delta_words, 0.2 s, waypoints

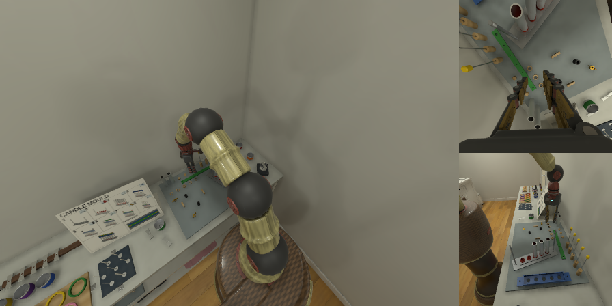R -243 853 595, 2 100 0, 13 0 -99, 36. Base. Camera 1054, 0 76 65, 100 0 0

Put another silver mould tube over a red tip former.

R left 56 down 4 tipleft 1 B500500500
